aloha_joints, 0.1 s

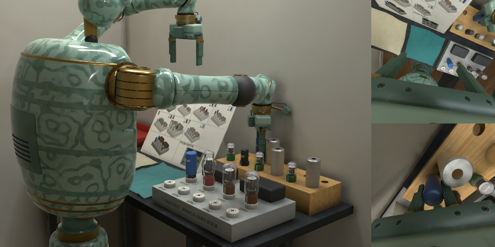R joints 92 16 -94 52 119 -98 104, 624 -150 118, 1 0 -100, -61 -79 -1, 34. L joints 135 15 -99 85 164 -116 116, 443 34 414, 0 0 -100, 14 -99 0, 110. Torso joints 318. Base. Camera -636 -1342 624, 60 76 -24, 79 -62 0
[2.362, 0.257, -1.727, 1.485, 2.866, -2.019, 2.018, 1.00, 1.607, 0.271, -1.637, 0.908, 2.068, -1.719, 1.821, 0.31, 0.318, 0.000, 0.000, 0.000]

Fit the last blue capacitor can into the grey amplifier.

[2.362, 0.257, -1.727, 1.486, 2.866, -2.019, 2.018, 1.00, 1.616, 0.274, -1.635, 0.916, 2.078, -1.730, 1.830, 0.24, 0.318, 0.000, 0.000, 0.000]
